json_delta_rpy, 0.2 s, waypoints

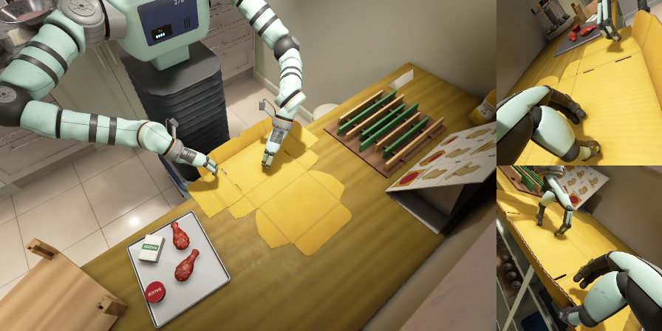R 486 -145 780, -1 29 -96, 90 43 12, 39, tips 11 15 104, 18 66 105, 3 66 105. L 561 33 761, -12 -12 -99, -62 78 -2, 35, tips 12 -15 104, 18 -63 105, 4 -63 105. Base. Camera 940 -303 1445, -47 33 -82, 60 80 -3

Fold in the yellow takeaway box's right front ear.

{"right": {"position": {"x": 22.5, "y": 2.3, "z": 6.1}, "rotation": {"roll": -0.4, "pitch": 0.7, "yaw": 0.0}, "grip": 0.50, "thumb": {"thumb_x": -0.1, "thumb_y": -1.2, "thumb_z": -0.1}, "index": {"index_x": 0.0, "index_y": 0.2, "index_z": 0.0}, "middle": {"middle_x": 0.0, "middle_y": -0.4, "middle_z": 0.1}}, "left": {"position": {"x": -1.9, "y": 1.9, "z": -7.4}, "rotation": {"roll": 0.6, "pitch": 1.0, "yaw": 0.0}, "grip": 0.43, "thumb": {"thumb_x": 0.2, "thumb_y": 0.0, "thumb_z": 0.0}, "index": {"index_x": 0.0, "index_y": -0.2, "index_z": 0.0}, "middle": {"middle_x": -0.6, "middle_y": 0.7, "middle_z": 1.3}}, "base": {"forward": -0.1, "left": 0.1, "turn_left": 0.0}}
